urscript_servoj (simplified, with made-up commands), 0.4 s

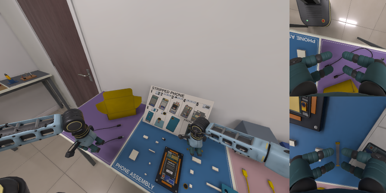R joints 73 38 -98 89 -108 76 -132, 485 -189 27, 1 -10 -99, 99 12 0, 14, tips 19 -15 109, 19 15 109, -19 15 109, -19 -15 109. L joints 70 100 -87 139 80 -77 -49, 299 342 132, 0 0 -100, -1 100 0, 19, tips 19 16 109, 19 -19 108, -19 -17 108, -19 19 108. Torso joints 781. Base. Camera 137 23 645, 77 20 -61, 25 -97 0
right: servoj([1.2732, 0.6694, -1.7044, 1.5594, -1.8800, 1.3312, -2.3030])
right: rq_move(224)
right: set_thumb([0.019, -0.015, 0.109])
right: set_index([0.019, 0.015, 0.109])
right: set_middle([-0.019, 0.015, 0.109])
right: set_ring([-0.019, -0.015, 0.109])
left: servoj([1.2245, 1.7397, -1.5126, 2.4219, 1.3892, -1.3396, -0.8580])
left: rq_move(212)
left: set_thumb([0.019, 0.016, 0.109])
left: set_index([0.019, -0.019, 0.108])
left: set_middle([-0.019, -0.017, 0.108])
left: set_ring([-0.019, 0.019, 0.108])
set_torso([0.781])
set_base([0.000, 0.000, 0.0000])

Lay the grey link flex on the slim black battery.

right: servoj([1.2267, 0.6376, -1.7278, 1.4994, -1.9204, 1.2738, -2.3040])
right: rq_move(223)
right: set_thumb([0.019, -0.016, 0.109])
right: set_index([0.019, 0.016, 0.108])
left: rq_move(215)
left: set_thumb([0.019, 0.017, 0.109])
left: set_index([0.019, -0.017, 0.109])
left: set_middle([-0.019, -0.017, 0.109])
left: set_ring([-0.019, 0.017, 0.109])
